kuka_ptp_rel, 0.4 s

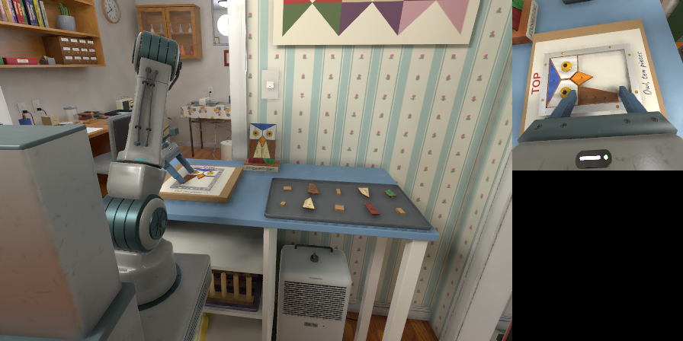R joints 6 30 35 110 129 -76 150, 494 31 43, -2 -61 -79, -100 7 -4, 80. Torso joints 430. Base. Camera -405 -286 421, 93 6 -36, 7 -100 0

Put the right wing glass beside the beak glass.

PTP_REL {A1 5.80, A2 -4.62, A3 -0.01, A4 1.48, A5 0.83, A6 1.47, A7 -6.12}
GRIP(87.4)
